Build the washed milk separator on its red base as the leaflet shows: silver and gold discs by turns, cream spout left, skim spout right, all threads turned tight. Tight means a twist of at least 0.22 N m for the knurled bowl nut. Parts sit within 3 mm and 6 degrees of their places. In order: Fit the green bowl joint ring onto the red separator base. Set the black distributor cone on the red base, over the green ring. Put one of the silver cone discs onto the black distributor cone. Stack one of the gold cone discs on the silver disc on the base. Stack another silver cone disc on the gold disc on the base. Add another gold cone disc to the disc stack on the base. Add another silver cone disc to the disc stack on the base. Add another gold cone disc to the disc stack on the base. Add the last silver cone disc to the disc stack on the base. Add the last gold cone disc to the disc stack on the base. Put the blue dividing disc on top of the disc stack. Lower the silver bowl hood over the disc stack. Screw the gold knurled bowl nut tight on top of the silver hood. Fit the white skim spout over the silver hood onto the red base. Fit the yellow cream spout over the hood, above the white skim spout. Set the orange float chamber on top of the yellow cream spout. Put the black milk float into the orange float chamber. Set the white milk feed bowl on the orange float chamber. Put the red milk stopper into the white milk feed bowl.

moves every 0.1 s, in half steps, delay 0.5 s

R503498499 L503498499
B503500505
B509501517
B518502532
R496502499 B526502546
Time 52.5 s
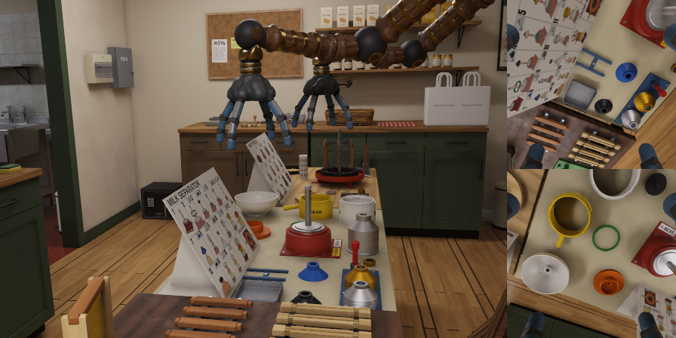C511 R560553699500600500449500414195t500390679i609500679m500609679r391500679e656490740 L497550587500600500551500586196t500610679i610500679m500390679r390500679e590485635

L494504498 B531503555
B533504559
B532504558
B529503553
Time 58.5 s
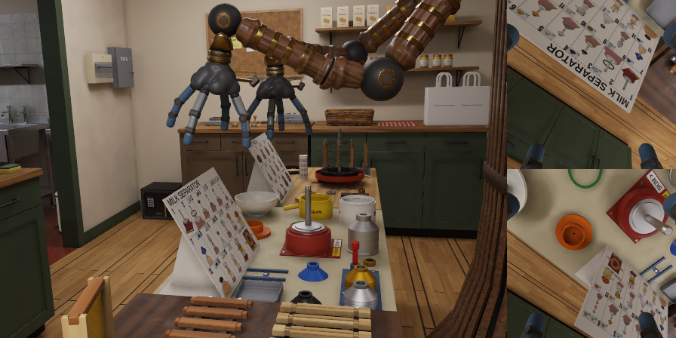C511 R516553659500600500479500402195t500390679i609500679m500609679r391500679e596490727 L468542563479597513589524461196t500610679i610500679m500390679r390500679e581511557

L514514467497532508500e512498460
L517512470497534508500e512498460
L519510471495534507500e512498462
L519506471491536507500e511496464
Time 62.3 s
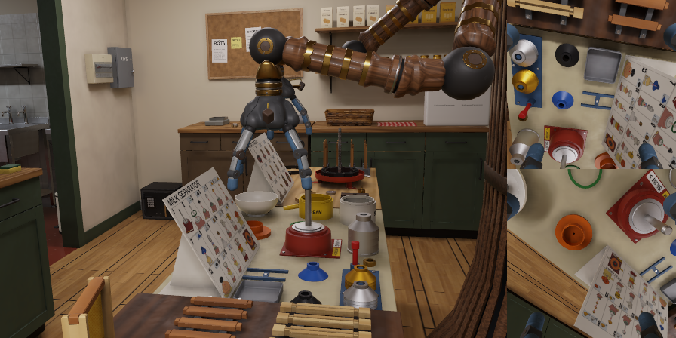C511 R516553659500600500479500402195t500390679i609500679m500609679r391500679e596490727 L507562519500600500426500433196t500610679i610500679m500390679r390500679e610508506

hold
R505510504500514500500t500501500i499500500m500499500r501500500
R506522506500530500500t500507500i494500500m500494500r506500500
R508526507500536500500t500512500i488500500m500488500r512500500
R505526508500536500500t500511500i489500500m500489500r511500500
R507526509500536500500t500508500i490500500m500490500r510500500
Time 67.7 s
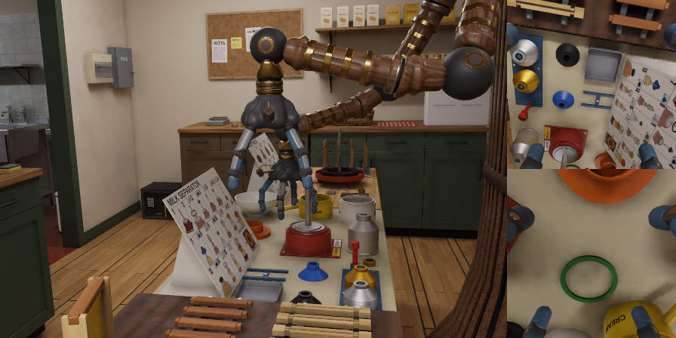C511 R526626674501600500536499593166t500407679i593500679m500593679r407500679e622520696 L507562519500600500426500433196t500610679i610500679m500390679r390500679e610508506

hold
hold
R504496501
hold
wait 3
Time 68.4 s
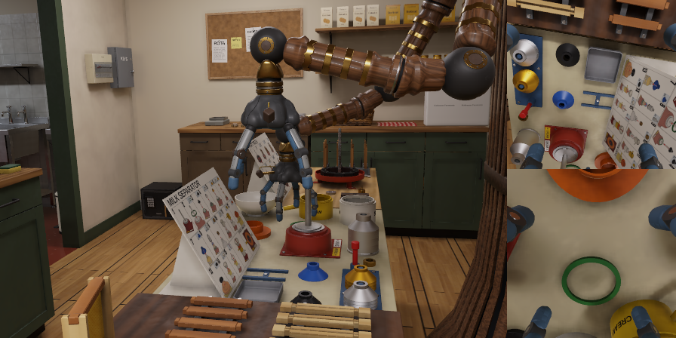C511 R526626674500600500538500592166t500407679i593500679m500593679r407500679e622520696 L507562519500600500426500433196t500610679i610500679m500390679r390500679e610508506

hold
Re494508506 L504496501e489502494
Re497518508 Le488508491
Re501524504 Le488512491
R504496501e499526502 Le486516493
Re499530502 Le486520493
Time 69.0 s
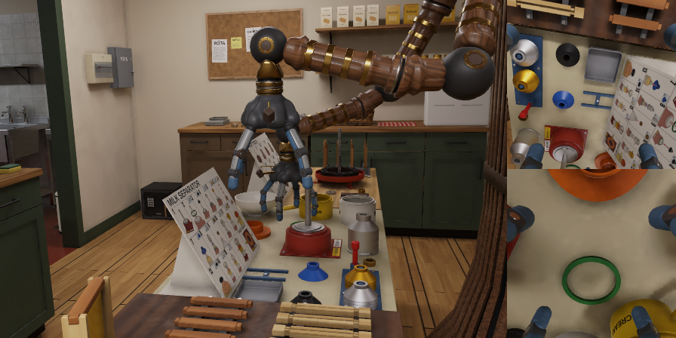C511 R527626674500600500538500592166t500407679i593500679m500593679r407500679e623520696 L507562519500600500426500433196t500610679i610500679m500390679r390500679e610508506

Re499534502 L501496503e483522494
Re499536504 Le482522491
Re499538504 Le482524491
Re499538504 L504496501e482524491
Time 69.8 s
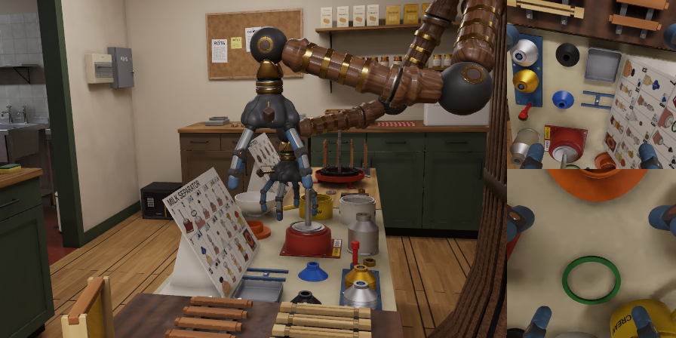C511 R527626674500600500538500592166t500407679i593500679m500593679r407500679e626532698 L507561519500600500426500433196t500610679i610500679m500390679r390500679e608516503

Re492538504 Le480524491
Re492538504 Le481520487
Re490536505 Le480512478
R502500501e490532505 L502498501e484504475
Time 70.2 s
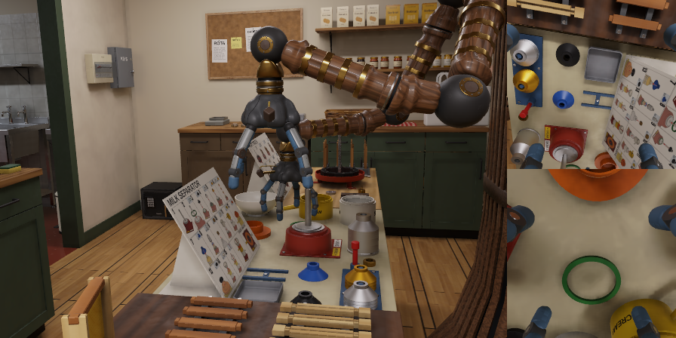C511 R527626674500600500538500592166t500407679i593500679m500593679r407500679e628541698 L507561519499600500426500433196t500610679i610500679m500390679r390500679e606522501

Re490524503 Le485500477
Re490518503 Le487500483
Re490514503 L504500501e490500488
Le493500491
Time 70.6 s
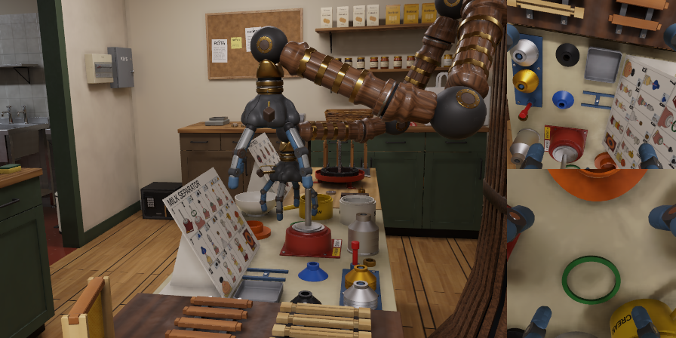C511 R527626674500600500538500592166t500407679i593500679m500593679r407500679e629551699 L507561519499600500426500433196t500610679i610500679m500390679r390500679e603528498

hold
hold
hold
hold
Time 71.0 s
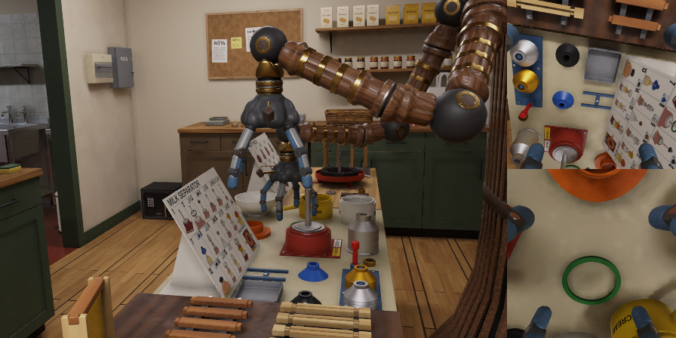C511 R527626674500600500538500592166t500407679i593500679m500593679r407500679e628558700 L507562519500600500426500433196t500610679i610500679m500390679r390500679e601529493

R504520501
R506540502
R508552503
R504554501
R504544499
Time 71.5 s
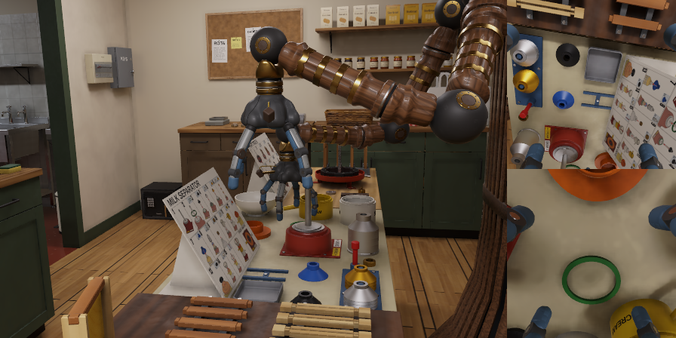C511 R527626674500600500538500592166t500407679i593500679m500593679r407500679e628559700 L507562519500600500426500433196t500610679i610500679m500390679r390500679e601529492

R504528501
R504514501
hold
hold
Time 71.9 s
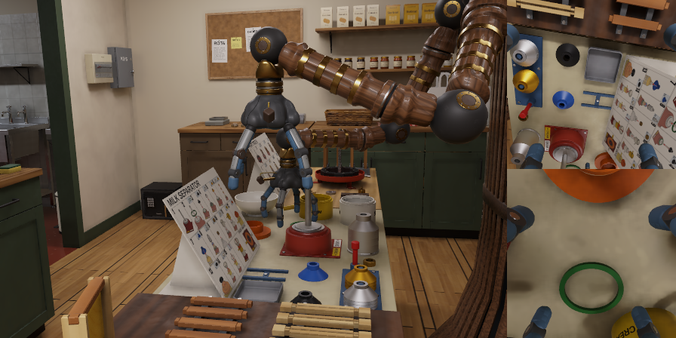C511 R527635674501600500538500592166t500407679i593500679m500593679r407500679e628559699 L507562519500600500426500433196t500610679i610500679m500390679r390500679e601529492

hold
Rm500492501r508500501
Rm500491501r509500501
hold
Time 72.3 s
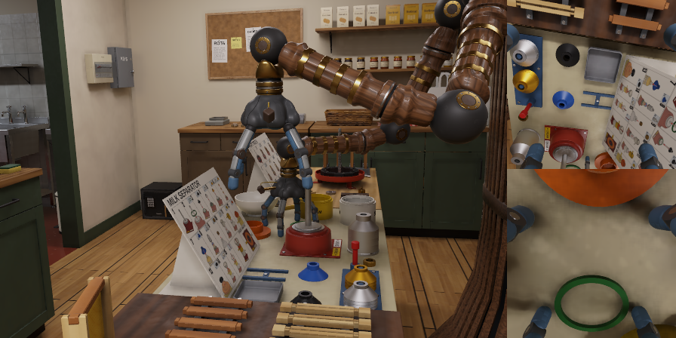C511 R527641674500600500538500592166t500407679i593500679m500593679r407500679e629560698 L507562519500600500426500433196t500610679i610500679m500390679r390500679e601529492

Rm500497501r503500501
Rm501501500r499499500
Rm501503500r498499500
Rr497498500
hold
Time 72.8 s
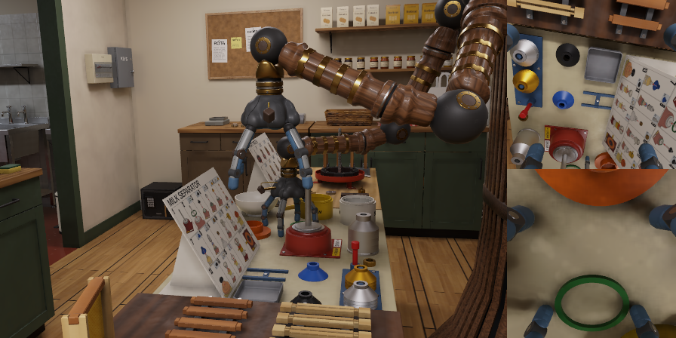C511 R527640674501600500538500592161t500407679i593500679m500588679r413500679e628559698 L507562519500600500426500433196t500610679i610500679m500390679r390500679e601529492

hold
R504478501
R504456501
R501446503
R502454501
R502472501
hold
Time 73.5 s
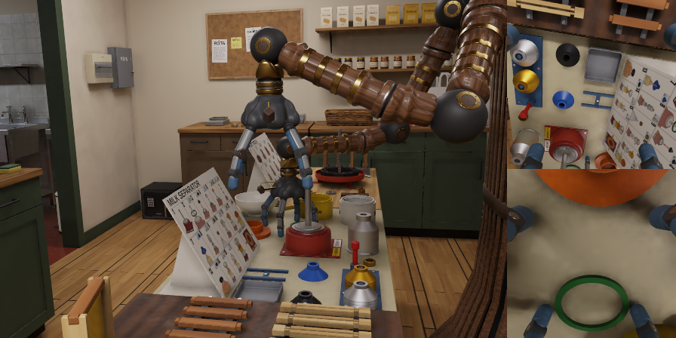C511 R527640674501600500538500592163t500407679i593500679m501589680r411499680e629560698 L507562519500600500426500433196t500610679i610500679m500390679r390500679e601529492

hold
hold
R504514501
R504528501
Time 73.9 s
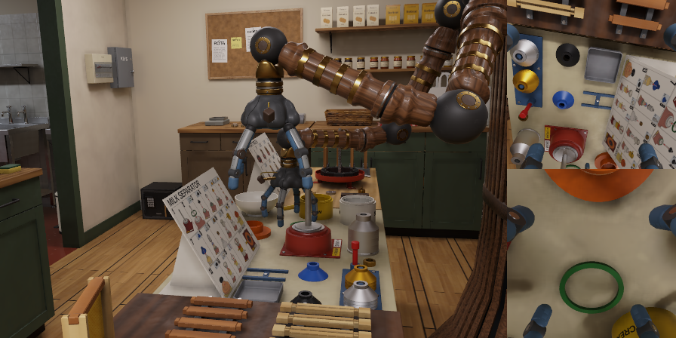C511 R527630674500600500538500592163t500407679i593500679m501590680r410498680e629560698 L507562519500600500426500433196t500610679i610500679m500390679r390500679e601529492

R504536501e494498504
R503538503502502501500e494498506
R503532503
R502520501499500502500
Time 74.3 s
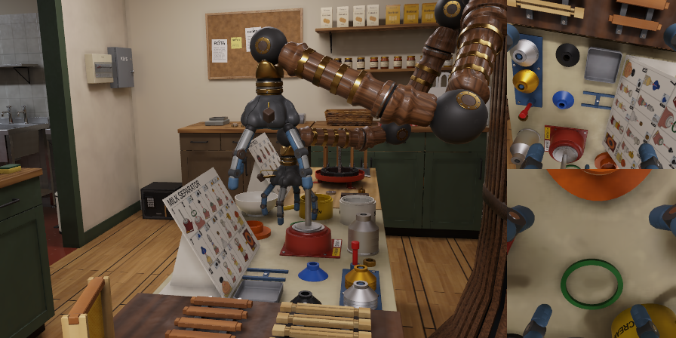C511 R527630674500600500538500592163t500407679i593500679m501590680r410498680e629560698 L507562519500600500426500433196t500610679i610500679m500390679r390500679e601529492

hold
R504500501
Rr501500500
hold
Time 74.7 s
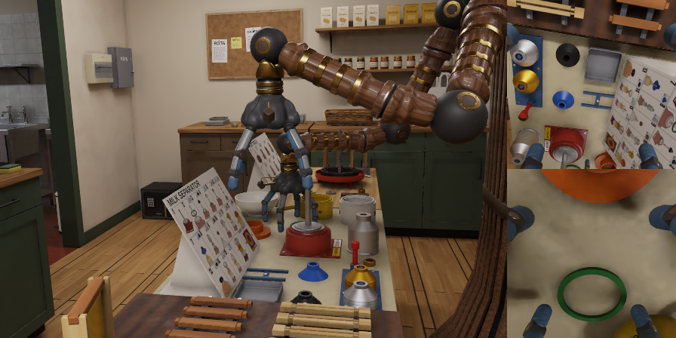C511 R528638675501600501539499592163t500407679i593500679m501590680r410498680e629560699 L507562519500600500426500433196t500610679i610500679m500390679r390500679e601529492

hold
R502500501
hold
hold
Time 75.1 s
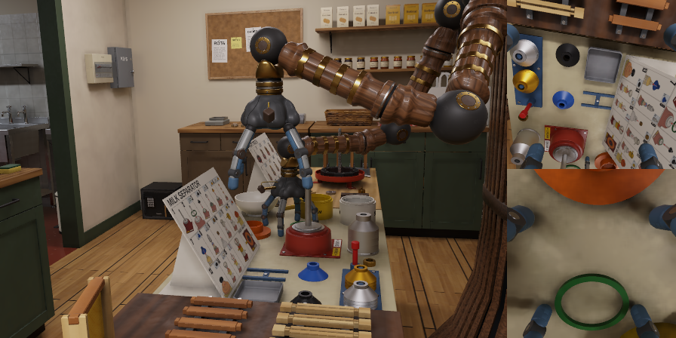C511 R528640675500600500539500592163t500407679i593500679m501590680r410498680e629560699 L507562519500600500426500433196t500610679i610500679m500390679r390500679e601529492

Rm499494501r506502501
Rr506503501
hold
Rm500497500
Rm500497500
Rm499496500
hold
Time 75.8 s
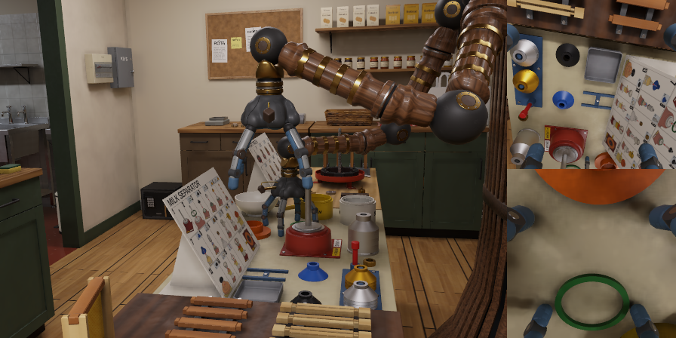C511 R528640674500600500539500592159t500408679i593500679m500586680r413500680e629560699 L507562519500600500426500433196t500610679i610500679m500390679r390500679e601529492

Rm499496500
hold
Rm500497500
hold
hold
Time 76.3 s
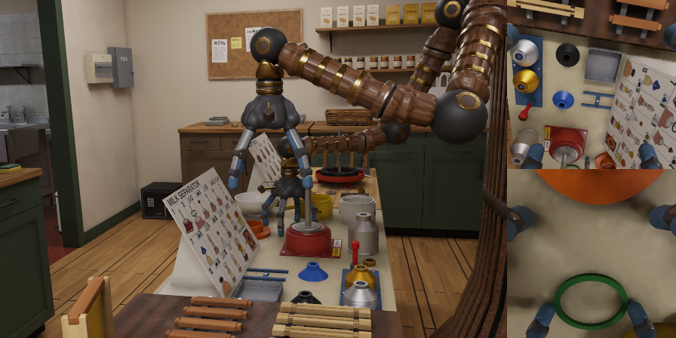C511 R528640675500600500539500592156t500407679i593500679m500583680r414501680e629560699 L507562519500600500426500433196t500610679i610500679m500390679r390500679e601529492

hold
R501498503m500499499
R501494503m499499499
R502490501
R502486501m499498500
R504482501m500498500
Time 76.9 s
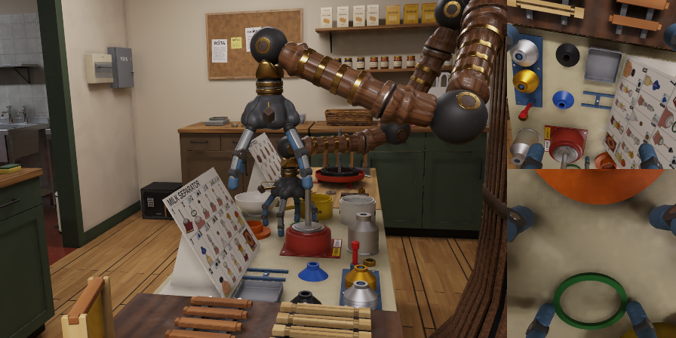C511 R528640675500600500539500592154t500407679i593500679m500581680r414500680e629560699 L507562519500600500426500433196t500610679i610500679m500390679r390500679e601529492

R504480501m501498500
R502478501
R502480501
R502482501m500499500
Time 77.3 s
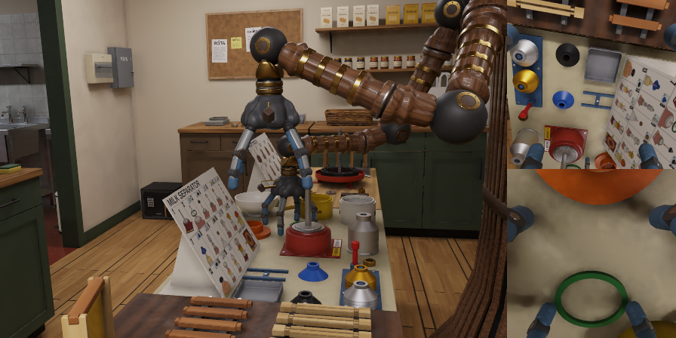C511 R527639675500600500539500592153t500407679i593500679m499580679r416501681e629560699 L507562519500600500426500433196t500610679i610500679m500390679r390500679e601529492

hold
R501496503
hold
hold
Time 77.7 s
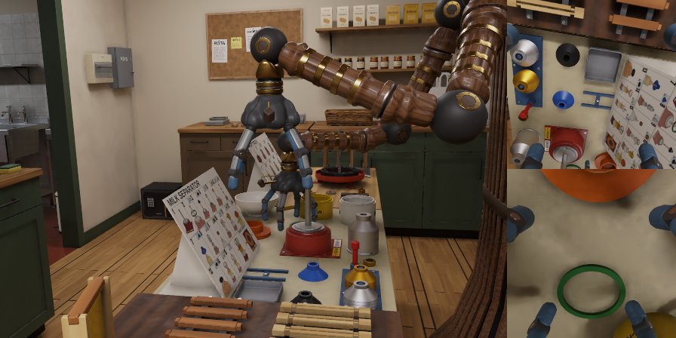C511 R527634675500600500539500592151t500407679i593500679m500578679r416501681e630560699 L507562519500600500426500433196t500610679i610500679m500390679r390500679e601529492

hold
Li506500498r494500498
Li516500493r484500493
Li526500486r475500486
Li527500483r473500483
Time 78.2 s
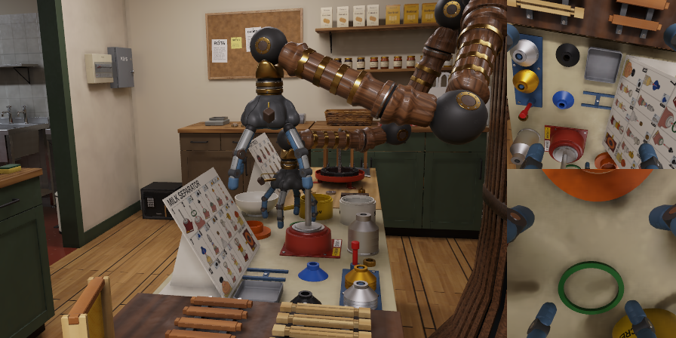C511 R527633675500600500539500592151t500407679i593500679m500578679r416501681e629560699 L507562519500600500426500433196t500610679i610500679m500390679r390500679e601529492

Li519500487r481500487
R504498501 Li511500491r488500491
Li505500496
hold
R502496501500498500500t500507500i497500500m500506500r497499498 L504498506t500497500m500503500
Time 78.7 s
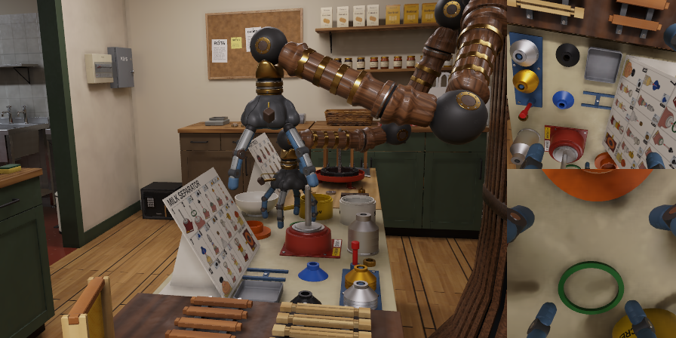C511 R527633675500600500539500592151t500407679i593500679m500578679r416501681e629560699 L507562519500600500426500433196t500610679i634500666m500390679r366500667e601529492

R502480501500488500500t500509500i495500500r500499498 L506502524500498500500t500492500m500509500e492492497
R504460501500478500500i495500500 L510508544t500488500m500512500e491484490
R507448505500470500500i495500500 L515512569498496499500t500490500m500511500e489474483
R512444509500466500500i495500500 L520518590500494500500t500493500m500511500e482466481
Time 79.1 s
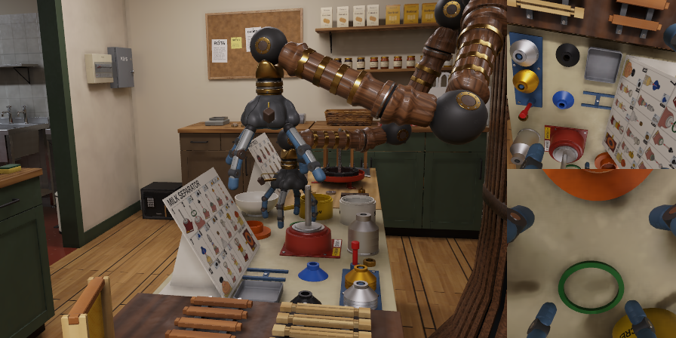C511 R528633675500600500539500592151t500407679i593500679m500578679r416501681e630560699 L507562519500600500426500433196t500610679i646500658m500390679r355500658e601529492

R522448516500464500500t500502501i494500501m500494500r506500501 L523520600t500495500m500511500e475460480
R533458525499464497500t500501500i498500500m500501500r500499500 L524522603503496499500t500495500m500511500e465454485
R542472530499464497500t500499500r499500500 L523520602503494499500t500494500m500511500e455446490
R547484534501466498500 L522522604502494501500t500492500m500511500e448448498
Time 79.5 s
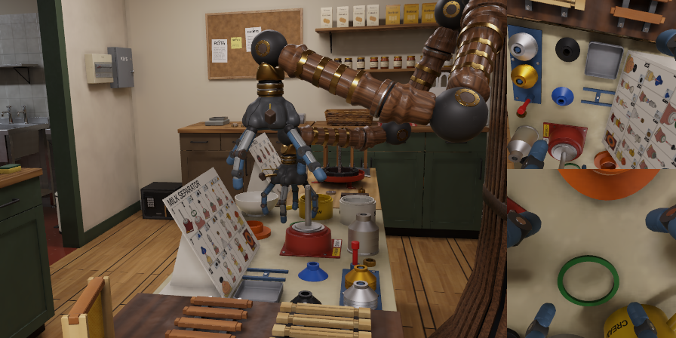C511 R528626675499600501525500597148t500416679i588500679m500583679r416500679e630560700 L508564528500600499427499431175t500597679i646500658m500403679r355500658e600526490

R553492536501466498500t500499500 L522522604502496501500t500492500m500511500e451478518
R553494536501464498500 L523522602503496499500t500492500m500512500e457512542
R551496536501464498500 L522520604503494499500t500492500m500512500
R551496536501466498500 L522522604502494501500t500492500m500512500
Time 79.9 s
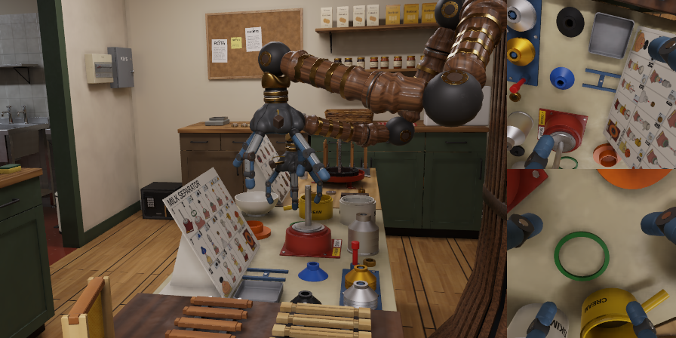C511 R534616679499600500497500600146t500417679i584500679m500583679r418500679e636562702 L513569549500600499430499428155t500590679i646500658m500416679r354500658e593516486

R553496536501466498500 L523522602502496501500t500492500m500512500
R553496536503466499500 L523522602502496501500t500492500m500512500
R551496536503464499500 L523522602500494500500t500490500m500512500
R551496536501464498500 L523524602500494500500t500489500m500513500
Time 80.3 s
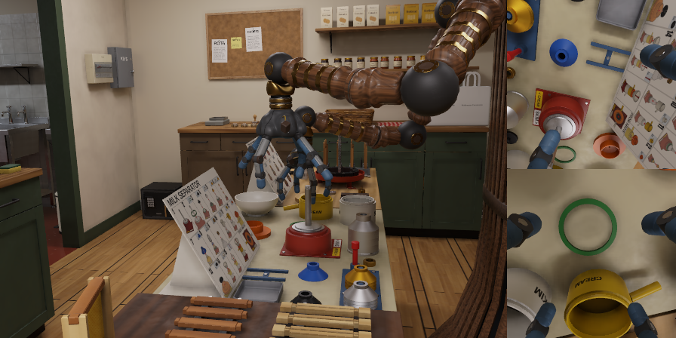C511 R545615687499600500470500595148t500416679i584500679m500584679r417500679e647566699 L517574572500600499434500425130t500580679i646500658m500431679r354500658e584516493

R550498537501466498500 L522522604502496501500t500488499m500513495
R552498538503466499500 L523522602502496501500t500488500m500513490
R553496536503466499500 L523522602499494502500t500488500m500511488e468514576
R552496534501464498500 L523522602499494502500t500488500m500512489e469512578
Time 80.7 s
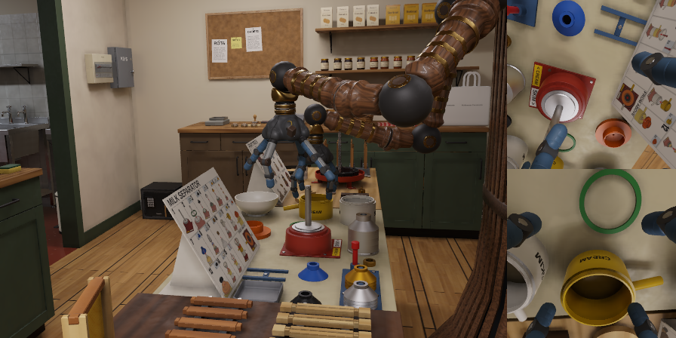C511 R554614694499600500449500586148t500416679i584500679m500584679r417500679e655568693 L521579591501600500436500423108t500571679i646500658m500443679r354500658e578521503

R551496536501464498500 L521522601501496503500t500487493m500511493e474512578
R552496538503466499500 L521522601502496501500t500488488m500510496e478512579
R551496536503466499500 L523522602502494501500t500489487m500507499e481510582
R551496536501466498500 L521526599502494501500t500489491m500506500
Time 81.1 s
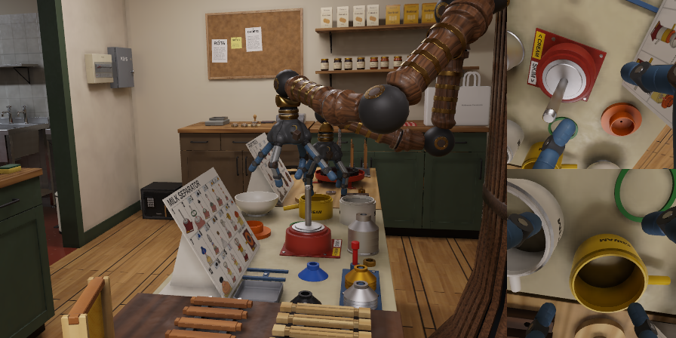C511 R566613703499600500425500566148t500416679i584500679m500584679r417500679e665569680 L525585616501600499440500420072t500553679i646500658m500462670r354500658e569527523

R551494536501466498500 L521534595501496503500t500491495m500505500
R551496536501464498500 L520542592501496503500t500493498m500505500
R551496536501464498500 L519554583502494501500t500495500
R552494534503466499500 L516568574t500496500
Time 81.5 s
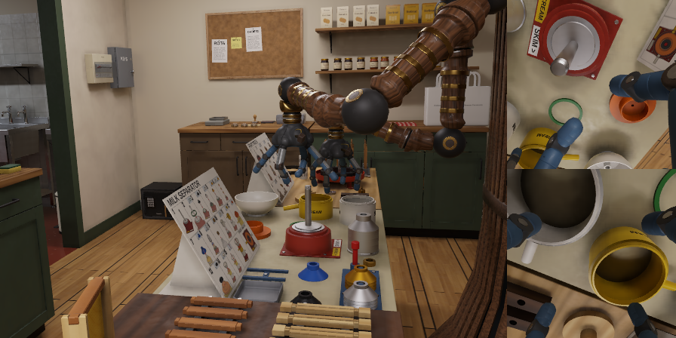C511 R576612710499600500411499546148t500416679i584500679m500584679r417500679e669569674 L529590636501600499443500418046t500538670i646500658m500473663r354500658e565529537

R552494534503466499500 L513582558503498503500t500496500
R550496533501466498500e507498488 L510590542t500498499m500502499
R543496528501470498500 L508594526t500496497i498500502m500507495r503500503e529528538
R535496521501476498500 L502592513t500499500i500500499m500500499r499500500e528526529
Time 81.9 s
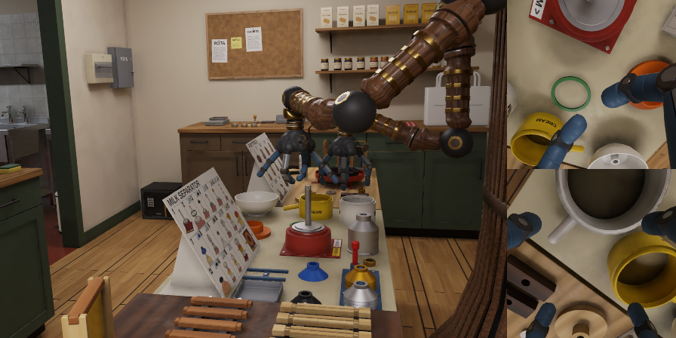C511 R588611718500600499401500517148t500416679i584500679m500584679r417500679e674568667 L533600659501600499447500415028t500527663i646500658m500479663r354500658e562531560

R521496512501486498500 L501574503t500497499i499500501m500503498r502500502
L499548497t500495497i495500504m500506496r504500504
L499524496t500494496i493500506m500509494r509500507
Lt500502502i503500497m500496503r497500497
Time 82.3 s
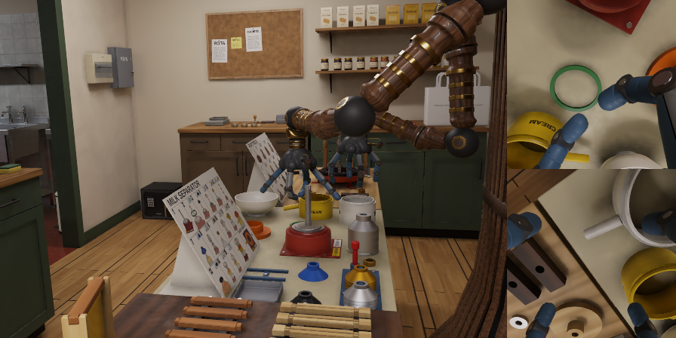C511 R598610726500600500400500491148t500416679i584500679m500584679r417500679e677568664 L535619670501600499448499415021t500523662i646500658m500482662r355500658e567536572

Lt500503504i506500495m500492506
Li505500496
L503498499500500500500t500500501i505500496m500496502
Li502500498
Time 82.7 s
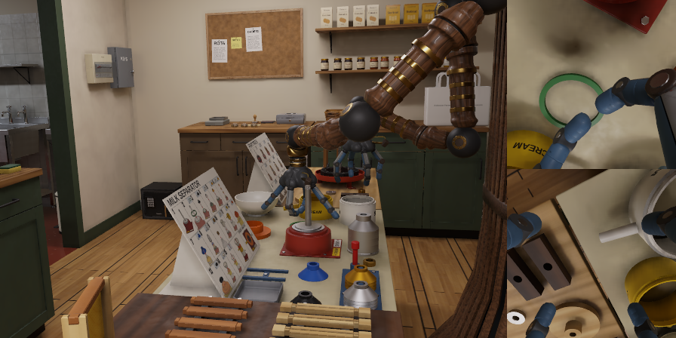C511 R601610728501600500401501485148t500416679i584500679m500584679r417500679e677568664 L535632670501600499448500415009t500517659i640500663m500489657r360500663e570539575

R501500498
R499500496 Li502500498
hold
hold
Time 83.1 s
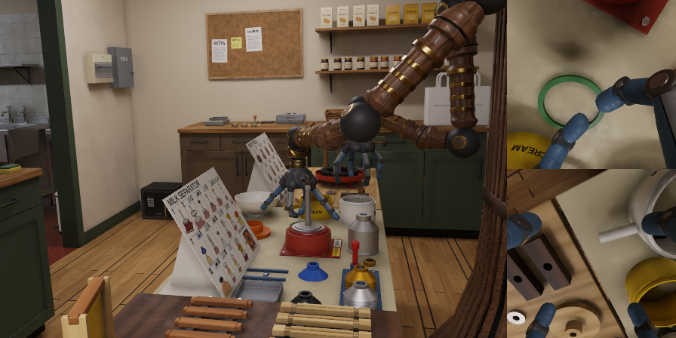C511 R601610728501600500401501485148t500416679i584500679m500584679r417500679e677568664 L535632670500600500448500415020t500520663i645500659m500481663r354500658e570539574

R503498499
hold
L501508498
L499526497
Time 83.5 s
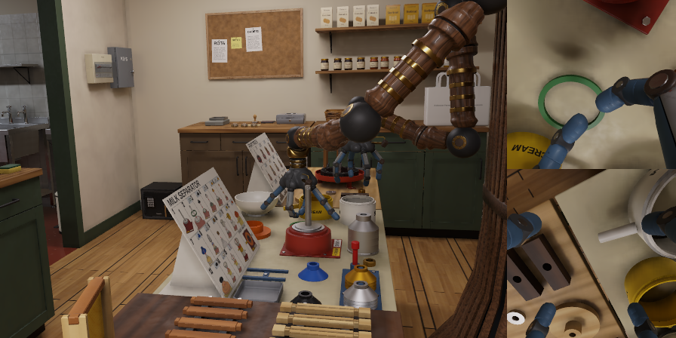C511 R600610727501600500401501485148t500416679i584500679m500584679r417500679e677568664 L535632670500600500448500415020t500520663i644500659m500480663r354500657e570539574

L499540497
L499546497
L499542496
L501530496
L503518499
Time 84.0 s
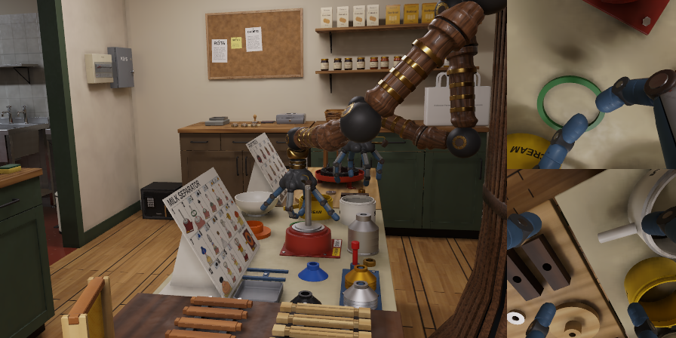C511 R600610727501600500401501485148t500416679i584500679m500584679r417500679e678568664 L535633670500600500448500415020t500520663i644500659m500480663r354500657e570539575

L503510499
L501504498
hold
hold
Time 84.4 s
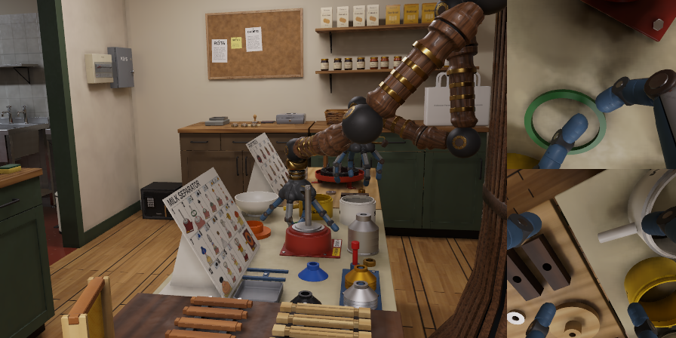C511 R600610727501600500401501485148t500416679i584500679m500584679r417500679e678568664 L535643670501600499448500415020t500520663i644500659m500480663r354500657e573541578

L501500498
L501502498
hold
hold
Lt500496501i502500498m500504501
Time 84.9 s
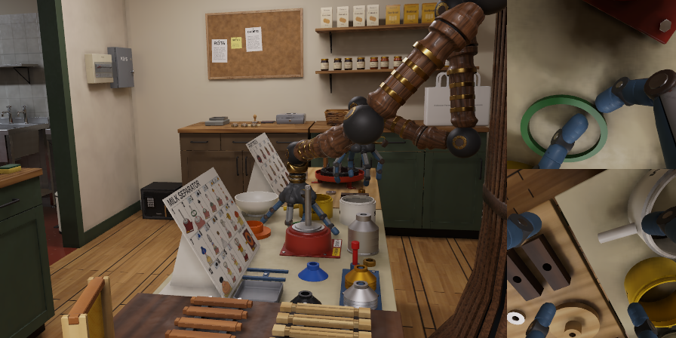C511 R600610727501600500401501485148t500416679i584500679m500584679r417500679e677568664 L535645670500600500448500415019t500519662i644500659m500481662r354500657e573541579

hold
Lt500496501m500504501
Lt500495500m500505500
Lt500495500m500505500
Lt500495500m500505500
Lt500501500m500499500
Lt500499499i501500499m500502498r502500502
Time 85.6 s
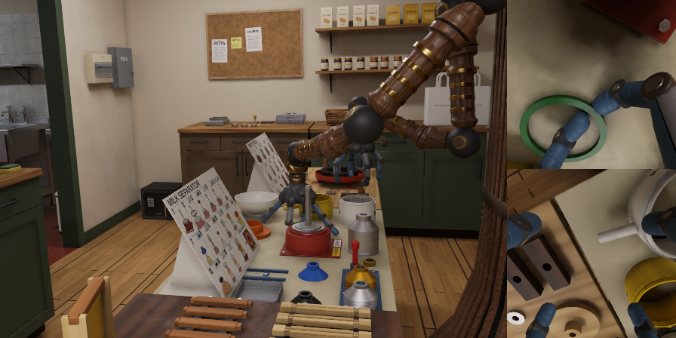C511 R600610727501600500401501485148t500416679i584500679m500584679r417500679e677568664 L535645670500600500448500415011t500515663i644500660m500485663r354500657e573541579

Lt500498498i497500503m500504497r507500506
Li494500505
Li493500506r508500506
Li493500505r508500506
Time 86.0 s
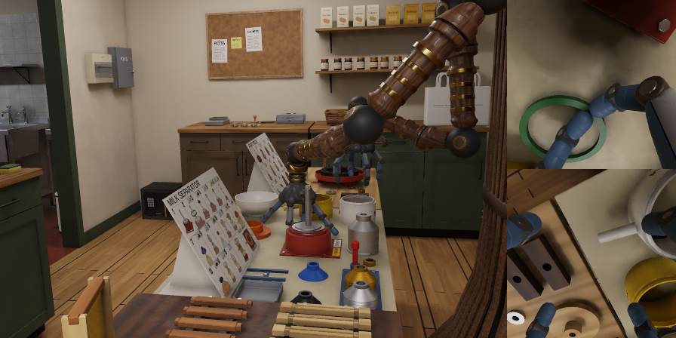C511 R600610727501600500401501485148t500416679i584500679m500584679r417500679e677568664 L535645670500600500448500415003t500511663i644500660m500488663r354500657e573541579

hold
Li494500504r508500506
hold
L503502499r508500506
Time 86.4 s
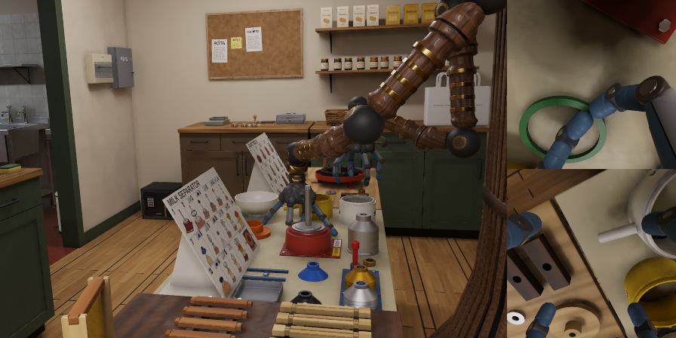C511 R600610727501600500401501485148t500416679i584500679m500584679r417500679e677568664 L535645670500600500448500415002t500511662i640500663m500489662r359500662e573541579

L503500499
L503496499r508500506
L503490499t500498499i499500501r508500505
L501486498r506500504
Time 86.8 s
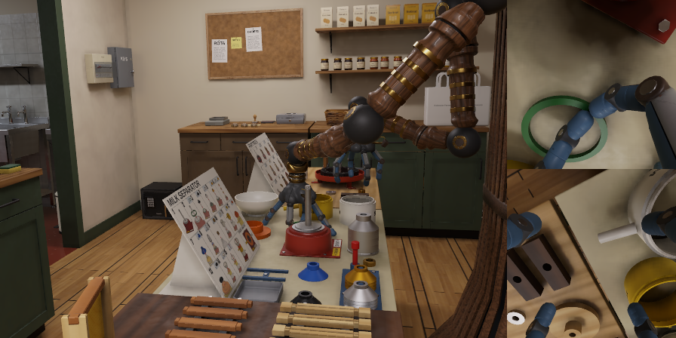C511 R600610727501600500401501485148t500416679i584500679m500584679r417500679e677568664 L535645670501600500448500415002t500510662i635500667m500489662r362500664e573541579

L501484498r504500502
L503480499r504500502
L503480499t500499500i503500498m500502499r502500501e492492493
L503484499i504500497e491492495
